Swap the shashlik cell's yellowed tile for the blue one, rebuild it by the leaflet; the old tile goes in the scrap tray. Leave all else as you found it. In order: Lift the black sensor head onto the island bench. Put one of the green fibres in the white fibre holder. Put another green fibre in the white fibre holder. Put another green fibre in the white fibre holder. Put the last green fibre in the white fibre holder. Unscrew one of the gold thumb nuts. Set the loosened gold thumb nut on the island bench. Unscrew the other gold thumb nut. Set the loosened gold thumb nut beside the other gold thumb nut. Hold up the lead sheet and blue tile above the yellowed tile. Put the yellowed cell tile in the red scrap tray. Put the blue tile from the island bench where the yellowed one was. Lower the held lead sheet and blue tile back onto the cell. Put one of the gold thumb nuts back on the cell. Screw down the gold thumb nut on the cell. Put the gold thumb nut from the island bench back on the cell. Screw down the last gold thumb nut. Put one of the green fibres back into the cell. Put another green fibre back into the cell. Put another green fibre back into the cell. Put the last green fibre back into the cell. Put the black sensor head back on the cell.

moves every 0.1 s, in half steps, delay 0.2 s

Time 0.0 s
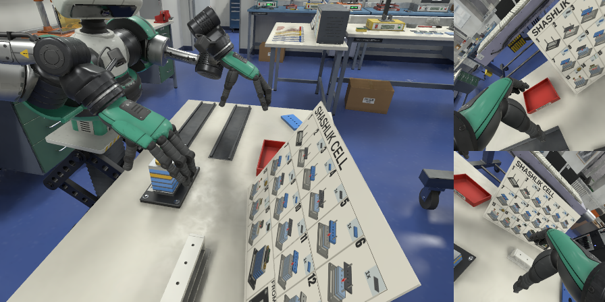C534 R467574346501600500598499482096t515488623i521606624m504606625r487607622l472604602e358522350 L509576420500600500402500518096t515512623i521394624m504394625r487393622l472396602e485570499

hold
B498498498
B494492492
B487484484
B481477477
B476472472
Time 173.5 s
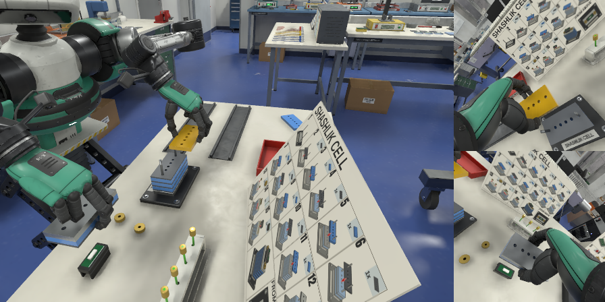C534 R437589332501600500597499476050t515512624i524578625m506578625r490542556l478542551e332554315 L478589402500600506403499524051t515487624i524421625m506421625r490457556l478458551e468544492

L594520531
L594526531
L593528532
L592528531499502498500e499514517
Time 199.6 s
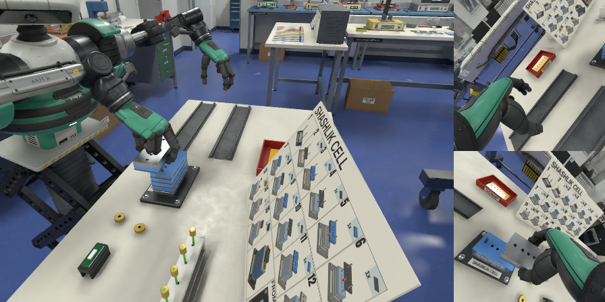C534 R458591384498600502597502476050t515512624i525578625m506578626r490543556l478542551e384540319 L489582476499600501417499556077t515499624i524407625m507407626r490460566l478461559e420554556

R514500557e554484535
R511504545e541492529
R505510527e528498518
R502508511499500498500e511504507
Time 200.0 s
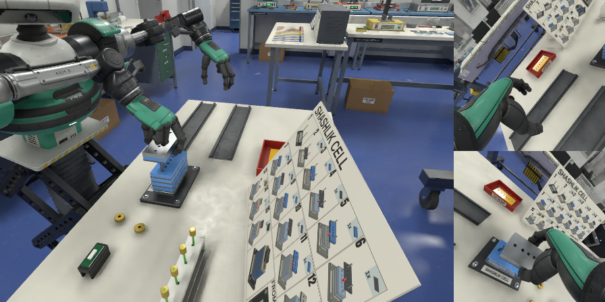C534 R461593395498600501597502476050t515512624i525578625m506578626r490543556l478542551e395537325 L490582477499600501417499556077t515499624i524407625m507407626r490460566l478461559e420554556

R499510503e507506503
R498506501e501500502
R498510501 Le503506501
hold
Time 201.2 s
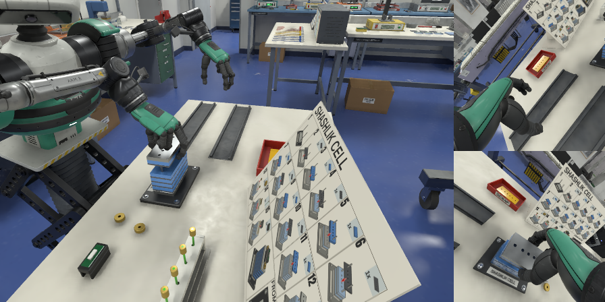C534 R461598396499600501597501476050t515512624i525578625m506578626r490543556l478542551e397540326 L490582477499600501417499556077t515499624i524407625m507407626r490460566l478461559e420554556

hold
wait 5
R500500500
R500504500
hold
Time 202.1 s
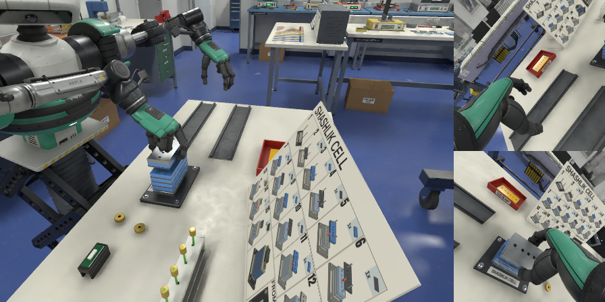C534 R461599396499600501597501476050t515512624i525578625m506578626r490543556l478542551e397540326 L490582477499600501417499556077t515499624i524407625m507407626r490460566l478461559e420554556

hold
R498496501
hold
hold
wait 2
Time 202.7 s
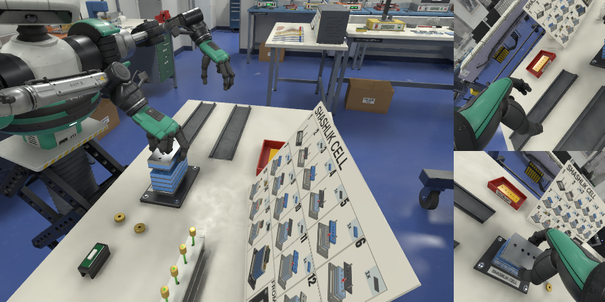C534 R461600396499600501597501476050t515512624i525578625m506578626r490543556l478542551e397541326 L490582477499600501417499556077t515499624i524407625m507407626r490460566l478461559e420554556

R500508500e502496503
R500520500
R499520498
R497510499
hold
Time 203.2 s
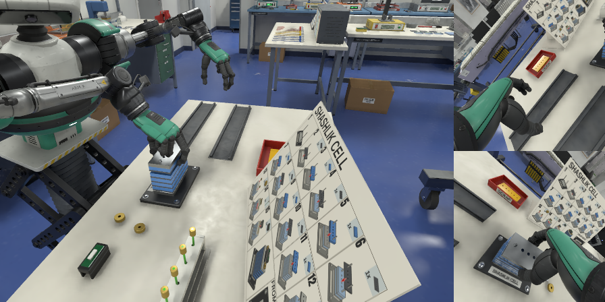C534 R461604396499600500597501476050t515512624i525578625m506578626r490543556l478542551e398541326 L490582477499600501417499556077t515499624i524407625m507407626r490460566l478461559e420554556

R498498501
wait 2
R498502501t501512499i499494499m500494498
R498500501t500501500i500500501m500499500
R498488501t500499500i500501500m500501500
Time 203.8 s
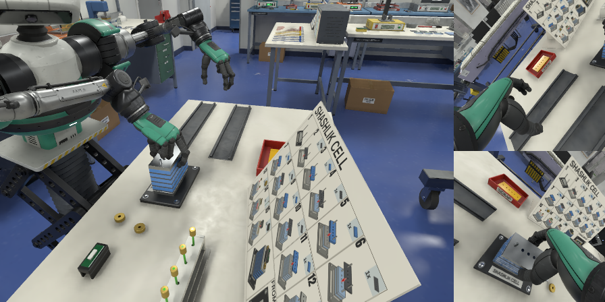C534 R461604396499600501597501476051t515512624i524578625m507578626r490543556l478542551e398542326 L490582477499600501417499556077t515499624i524407625m507407626r490460566l478461559e420554556

R500466500
R497444495500496500500
R490430487498486501500
R481442481500474500500t500507500i499497500m500497499r500498510l501497508
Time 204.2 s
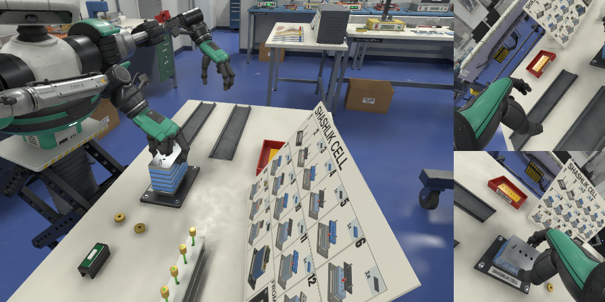C534 R461598396499600501597501477054t515510624i525579625m507580626r490543556l478542551e396540326 L490582477499600501417499556077t515499624i524407625m507407626r490460566l478461559e420554556

R477470474500466500500t500504500i499500500m500500499r500498507l501498505e441498466
R475494471500462500500m500501500l500499504e436510464
R477500470500462500500r500500502l500500502
R477500470501462502500
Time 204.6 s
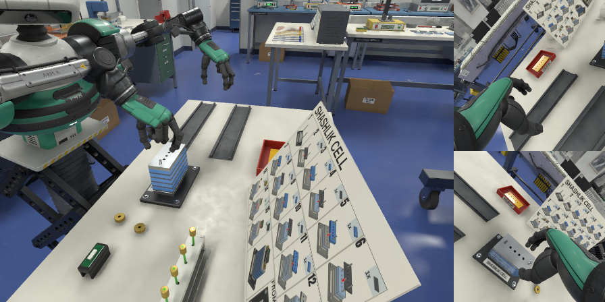C534 R456590391499600500600501499049t515515624i524578625m507579625r490541563l479539557e385539319 L489582477500600501417499556077t515499624i524407625m507407626r490460566l478461559e420554556

R475498471501460502500r500500502
R475500471502460499500r500500502l500500502
R475500471502460499500l500500501
R477500470500462500500
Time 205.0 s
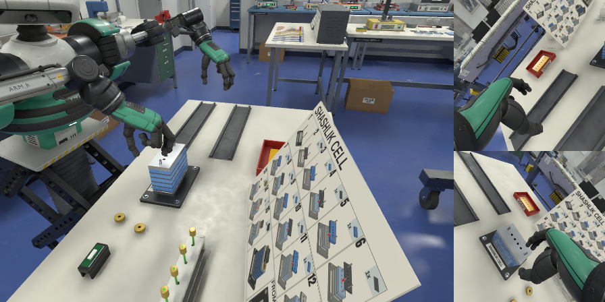C534 R451591385500600500596500527049t515515624i524579625m507579625r490541565l479539559e372544314 L489582477499600501417499556077t515499624i524407625m507407626r490460566l478461559e420554556

R477500470500462500500
R477500470500460500500
R477502470500460500500
R477508474501460502500
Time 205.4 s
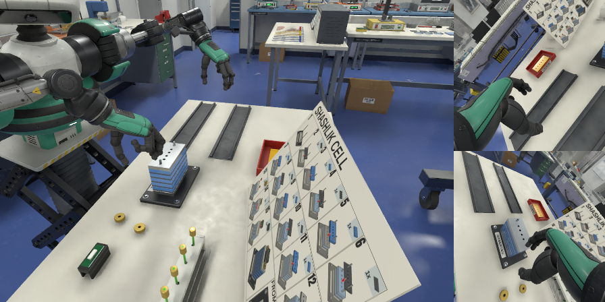C534 R447591378500600500585500552049t515515624i524579625m507579625r490541566l478539560e361548311 L489582477499600501417499556077t515499624i524407625m507407626r490460566l478461559e420554556

R478514476501460502500
R481518477500460500500
R485524479500462500500
R486528481500462500500e494504499
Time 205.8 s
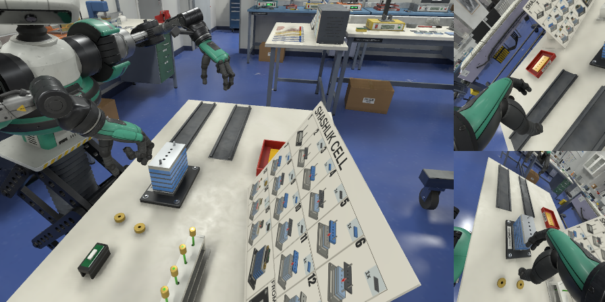C534 R442593373500600500567500574049t515515624i524579625m507579625r490541566l478539560e356551311 L489582477499600501417499556077t515499624i524407625m507407626r490460566l478461559e420554556

R484528482500460500500
R484528482500460500500
R484530482500460500500
R486530481500462500500
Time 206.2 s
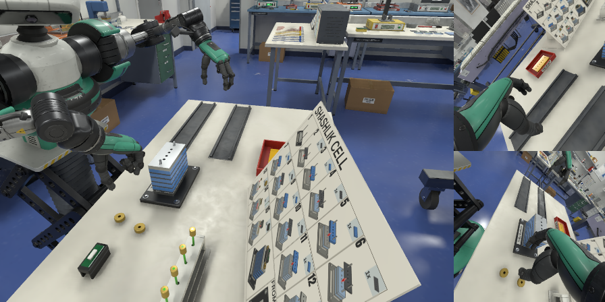C534 R438600368501600500541500591049t515515624i524579625m507579625r490541566l478539560e355552311 L489582477499600501417499556077t515499624i524407625m507407626r490460566l478461559e420554556

R486528481500462500500
R486528485500466500500
R489528486500470500500
R491532489500478500500
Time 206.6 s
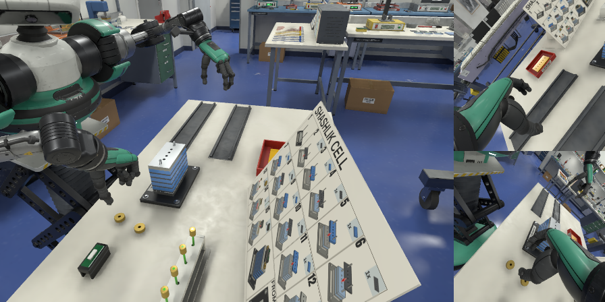C534 R436605365501600500518499598049t515515624i524579625m507579625r490541566l478539560e357554311 L489582477500600501417499556077t515499624i524407625m507407626r490460566l478461559e420554556

R494538494500486500500
R498538497498494501500
R500530500
R500516500
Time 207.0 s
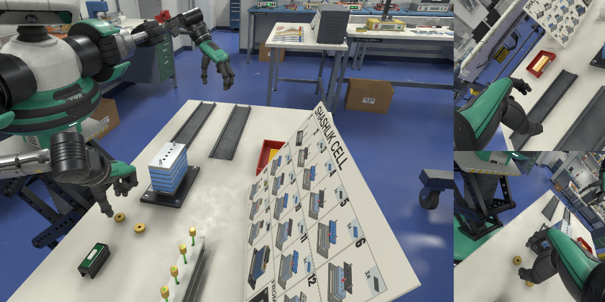C534 R435613364501600500507500600049t515515624i524579625m507579625r490541566l478539560e359556311 L489582477499600501417499556077t515499624i524407625m507407626r490460566l478461559e420554556

R500506500
hold
hold
hold
hold
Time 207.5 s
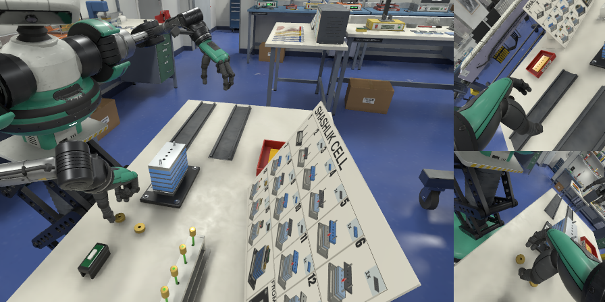C534 R435615364501600500507500600049t515515624i524579625m507579625r490541566l478539560e359557311 L489582477499600501417499556077t515499624i524407625m507407626r490460566l478461559e420554556

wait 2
R497518499t500505500i500495500m500495500
R497534499e503502501
R497536499i500495500m500495500
R499524498t500504500i500495500m500495500
R499514498t500504500i500495500m500495500
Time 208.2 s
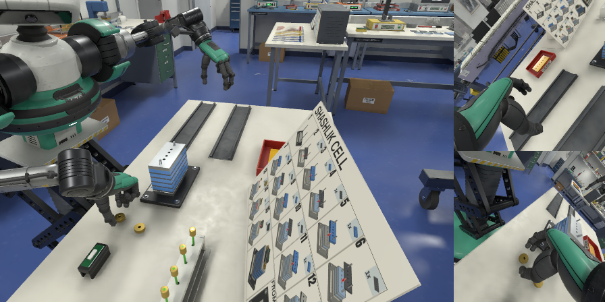C534 R434620363501600500507500600040t515519624i524574625m507575625r490541566l478539560e359557311 L489582477500600501417499556077t515499624i524407625m507407626r490460566l478461559e420554556

Ri500495500m500495500
Rt499504500i500495500m500495500
Rt499504500i500495500m500495500
Rt500504500i500495500m500494500
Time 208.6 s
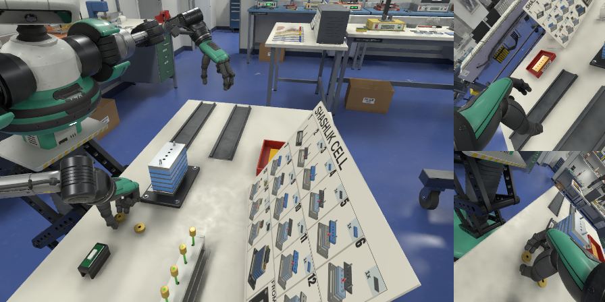C534 R434622363501600500507500600030t515523624i524568625m506568625r490541566l478539560e359558311 L489582477499600501417499556077t515499624i524407625m507407626r490460566l478461559e420554556

Rt500505500i500495500m500494500
Rt500505500i500495500m500494500
Rt500505500i500494500m500494500
Rt500502499i500498499m500498499
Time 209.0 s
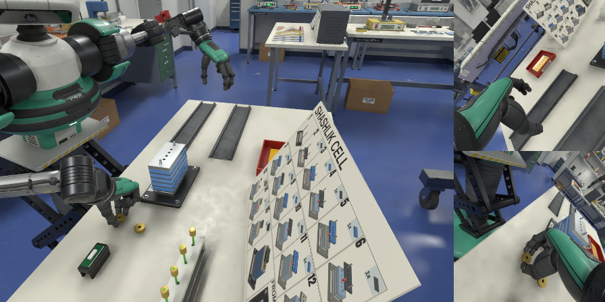C534 R434622363501600500507500600019t515528625i524562626m507561626r490541566l478539560e359558311 L489582477499600501417499556077t515499624i524407625m507407626r490460566l478461559e420554556

Rt501507498i499497499m500497498r500500499l500500499
Rt501512496i499496498m499496497r500500497l501500497
Rt501513497
R500496500i499494498m500494498r500500497l501501497
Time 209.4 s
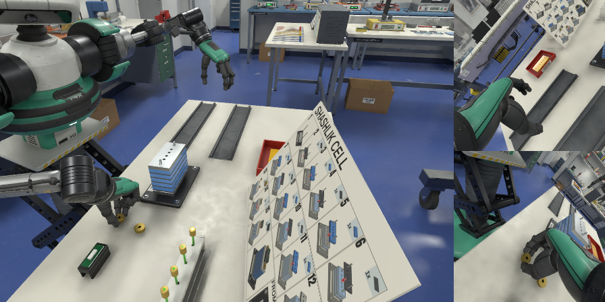C534 R434622363501600500507500600018t515528624i524561626m506561625r490541565l479539558e359558311 L489582477499600501417499556077t515499624i524407625m507407626r490460566l478461559e420554556

R500476500i499493498m500494498r500500497l501500497
R502452503500496500500l500500498
R508436514500486500500r500500497l500500498
R517430527500472500500
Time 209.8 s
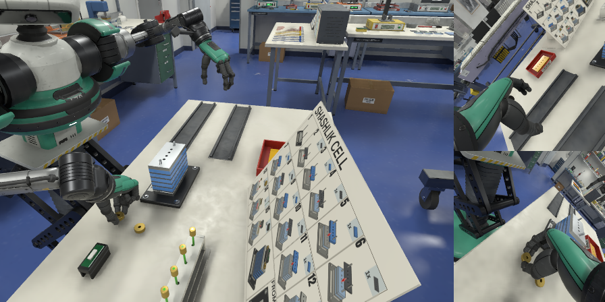C534 R434618363501600500506500600017t515529624i524561625m506560625r490540561l479539555e359557311 L489582477499600501417499556077t515499624i524407625m507407626r490460566l478461559e420554556

R523434533500464500500t501512497r500501497l500501498
R525440536501460502500e571478513
R525444536501460502500e574474518
R525446536500460500500r499501498l500501499
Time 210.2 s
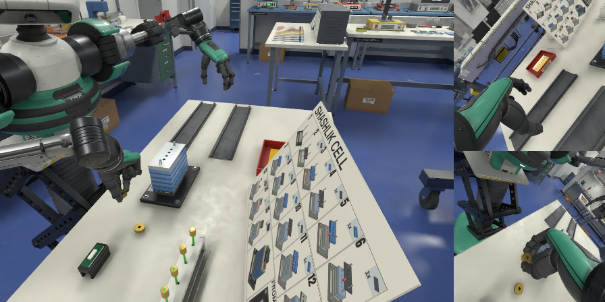C534 R439604370501600500483500599017t515529624i524561625m506560625r491541558l479540553e370553313 L490582477499600501417499556077t515499624i524407625m507407626r490460566l478461559e420554556

R526450538500460500500
R527454540500460500500
R529462543500462500500
R531472547500462500500
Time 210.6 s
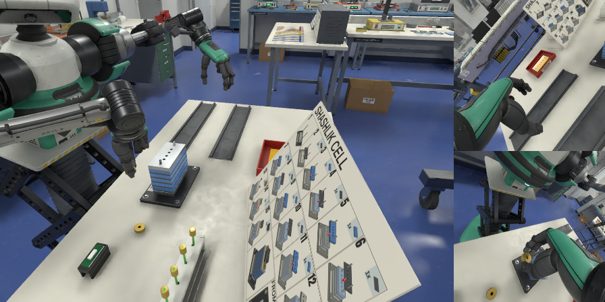C534 R444594378501600501455500589017t515529624i524561625m506560625r490542556l478541552e386549318 L489582477500600501417499556077t515499624i524407625m507407626r490460566l478461559e420554556

R534484552500460500500e578488551
R536494555500460500500e578490558
R538498559500460500500e575492564
R538498559499460498500
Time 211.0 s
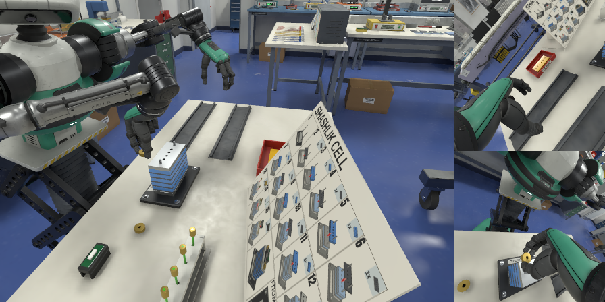C534 R451590388500600501432499573017t515529624i524561625m506560625r490542556l478541552e402547328 L489582477499600501417499556077t515499624i524407625m507407626r490460566l478461559e420554556

R536500555499462498500
R533500550500466500500
R529500543500470500500
R523498537499476498500
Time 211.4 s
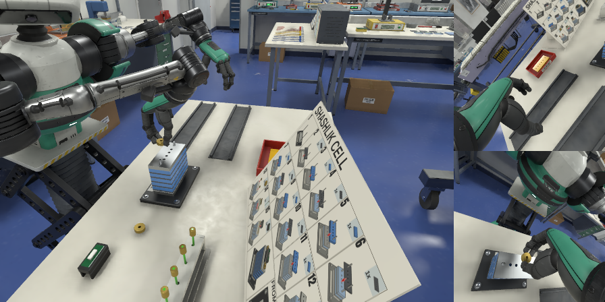C534 R458590400500600501415499552017t515529624i524561625m506560625r490542556l478541552e415547343 L489582477500600501417499556077t515499624i524407625m507407626r490460566l478461559e420554556

R518498529499480498500
R513500520499484498500e517492534
R507502512
R503502505
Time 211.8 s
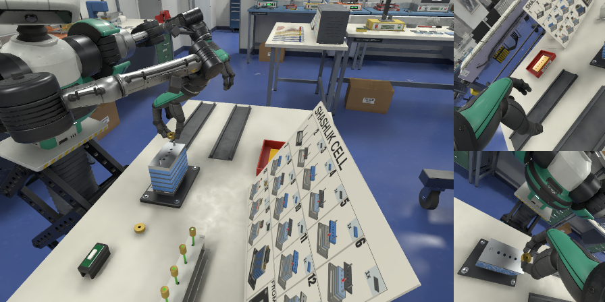C534 R463590407500600501407500537017t515529624i524561625m506560625r490542556l478541552e421547353 L490582477500600501417499556077t515499624i524407625m507407626r490460566l478461559e420554556

R501504502500500500500
R500502500
hold
hold
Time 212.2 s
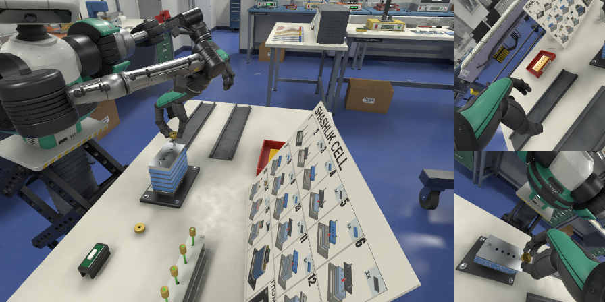C534 R463590407500600501407500537017t515529624i524561625m506560625r490542556l478541552e421546354 L489582477499600501417499556077t515499624i524407625m507407626r490460566l478461559e420554556

hold
hold
R500500500
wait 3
R497504499
R496508500
R496510500
R498510501
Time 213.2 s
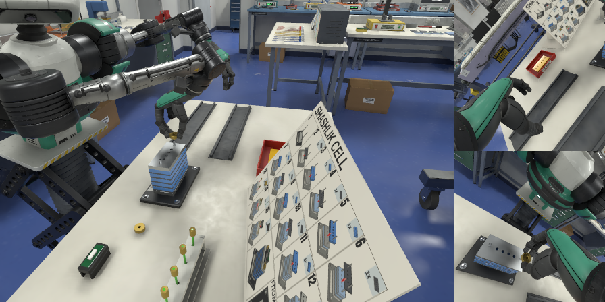C534 R463591407500600501407500537017t515529624i524561625m506560625r490542556l478541552e421547353 L489582477499600501417499556077t515499624i524407625m507407626r490460566l478461559e420554556

R500512500
R500512500
R500508500
hold
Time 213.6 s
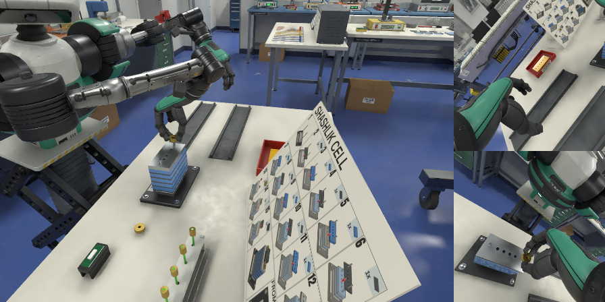C534 R463594407500600501407500537017t515529624i524561625m506560625r490542556l478541552e421548353 L489582477499600501417499556077t515499624i524407625m507407626r490460566l478461559e420554556

hold
hold
R498504501
R500508500
R499506498
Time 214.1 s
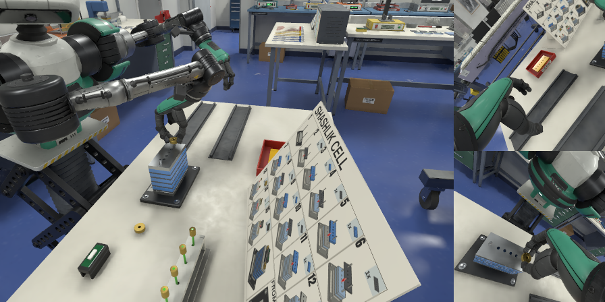C534 R463595407500600501407500537017t515529624i524561625m506560625r490542556l478541552e421549353 L489582477499600501417499556077t515499624i524407625m507407626r490460566l478461559e420554556

hold
hold
hold
hold
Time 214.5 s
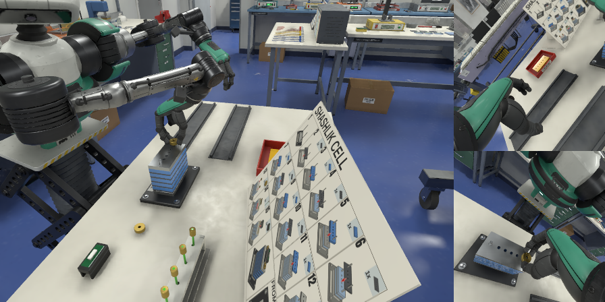C534 R463596407500600501407500537017t515529624i524561625m506560625r490542556l478541552e421549353 L489582477499600501417499556077t515499624i524407625m507407626r490460566l478461559e420554556

R499500498
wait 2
R501500497500514500500
R502500496500534500500e487498475
R502500496502566499500
R502500496502594499500e455498427
R502500496500608500500
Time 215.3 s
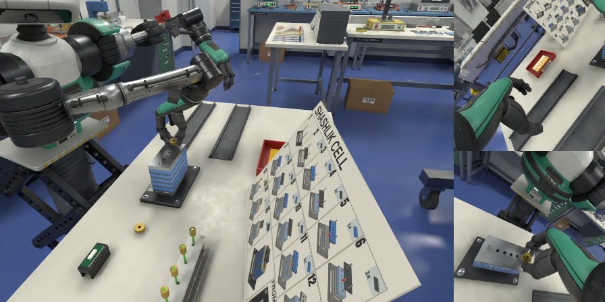C534 R463595407501600501419500558016t514529624i524561625m506561626r490542556l478541552e418549348 L489582477499600501417499556077t515499624i524407625m507407626r490460566l478461559e420554556

R501500497500610500500e435490420
R501500497502612499500
R500500496502612499500e428470436
R500500496502608499500
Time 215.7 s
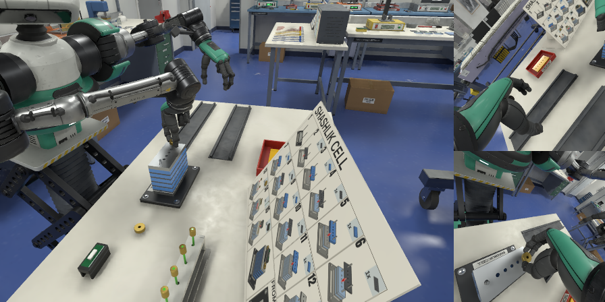C534 R463595407500600500482500598016t514530624i524562626m506561626r490542556l478541552e406547332 L489582477499600501417499556077t515499624i524407625m507407626r490460566l478461559e420554556

R498500497502604499500t502510497i498492497r500501499l500501499e442438470
R499500498502596499500e454422491
R499500498502586499500
R499500498499582498500
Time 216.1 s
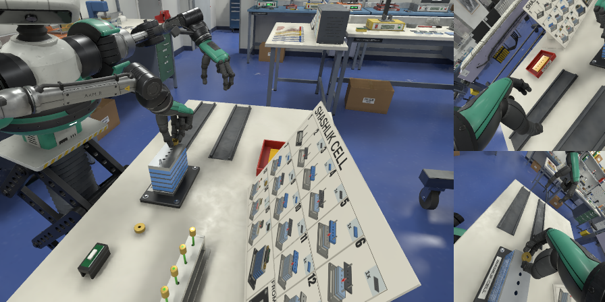C534 R463595407500600500553500585016t514530624i524562625m506562626r490543556l478542551e394535325 L489582477499600501417499556077t515499624i524407625m507407626r490460566l478461559e420554556

R497500499499580498500
R497500499500580500500e508470521
R497502499500586500500e526492524
R497502502500598500500
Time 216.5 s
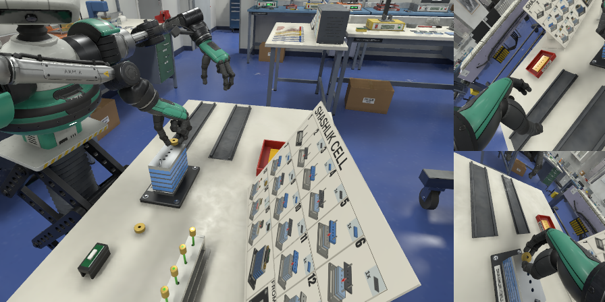C534 R463595407500600501590499543016t514530624i524562625m506562626r490543556l478542551e393524329 L490582477499600501417499556077t515499624i524407625m507407626r490460566l478461559e420554556

R497502502499606498500e554466568
R497500502497610499500
R498500504498610501500e562474593
R498502504498610501500
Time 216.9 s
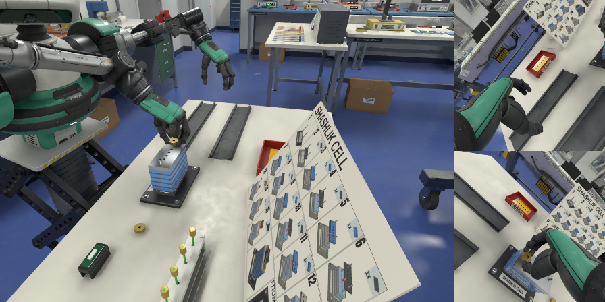C534 R463595408501600502596500472016t514530624i524562625m506561626r490543556l478542551e402519341 L490582477499600501417499556077t515499624i524407625m507407626r490460566l478461559e420554556

R497502502498610501500e555496593
R497502502498610501500t504510498
R499500503498610501500e539506582
R499500503498610501500
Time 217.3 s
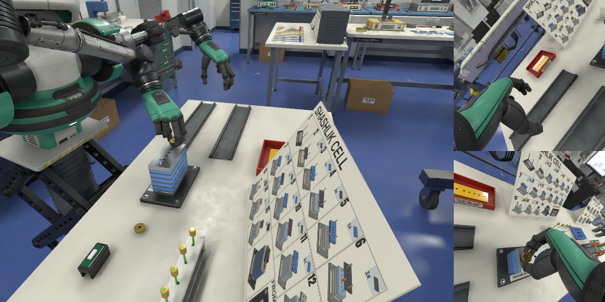C534 R463596408501600502548501412017t514530624i523562625m506561626r490543556l478542551e413518358 L490582477500600501417499556077t515499624i524407625m507407626r490460566l478461559e420554556

R500500504500604500500
R500502504500592500500e532552522
R499502503501584502500e523532526
R499502503501560502500e505496532
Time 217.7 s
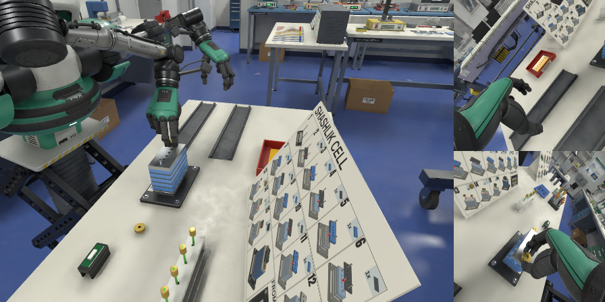C534 R463596408501600501477501403017t515530624i524562625m506561626r490543556l478542551e420524368 L489582477500600501417499556077t515499624i524407625m507407626r490460566l478461559e420554556

R500500504500530500500
hold
R501502502t501510497
hold
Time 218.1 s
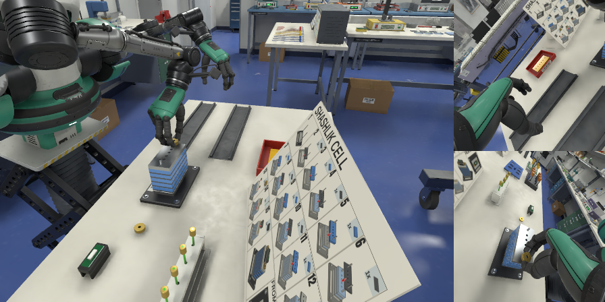C534 R463596408500600501451501413016t516530624i524562625m506561626r490543556l478542551e420524372 L489582477500600501417499556077t515499624i524407625m507407626r490460566l478461559e420554556

R501500502500496500500t500505499i499496499m500497499
R500500500500492500500t501500500i500501500m500501500
R500500500500486500500t500499500e501506490
R500500500500478500500t500498500i500502500m500502500e502514480
